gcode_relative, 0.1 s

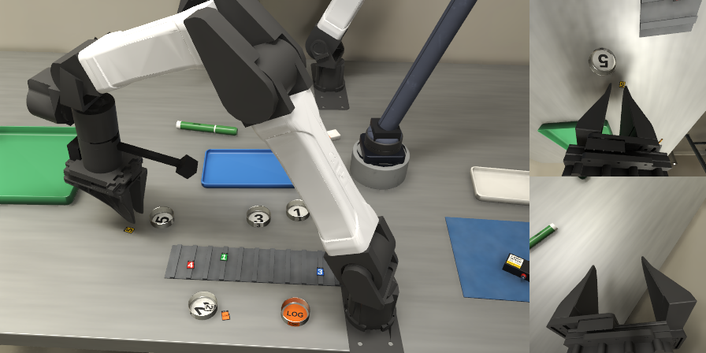R 366 -302 120, 60 20 -77, 66 -67 34, 75. L 408 140 35, 7 -3 -100, 36 93 0, 21. Camera 205 731 617, 0 -76 -65, -100 0 0

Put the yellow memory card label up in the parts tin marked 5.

T1 G91 G1 X0.0 Y-0.1 Z0.0
T2 G91 G1 X1.7 Y2.1 Z-3.2 A0.2 B0.5 C-0.4 S20.5
